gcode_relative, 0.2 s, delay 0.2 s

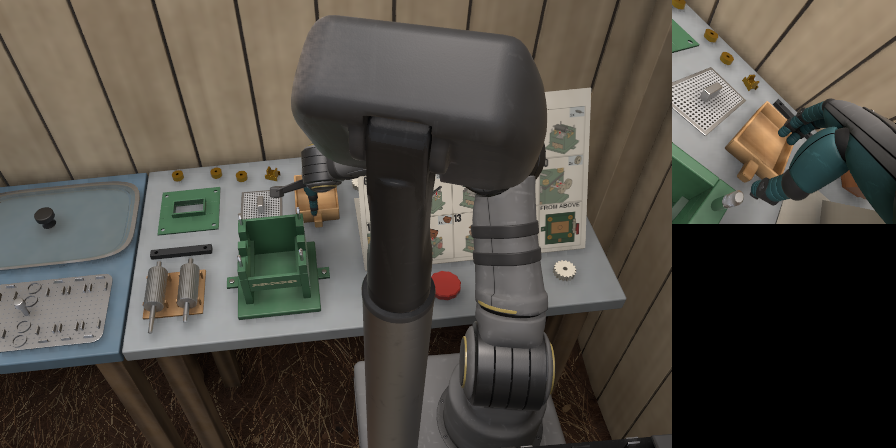R 515 237 96, 4 5 -100, 100 2 4, 54, tips 13 6 105, 18 73 105, 3 73 105. Base. Camera -322 201 956, 66 0 -75, -6 -100 -5

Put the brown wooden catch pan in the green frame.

G91 G1 X0.0 Y0.0 Z0.0 A0.0 B0.0 C0.0 S54.5
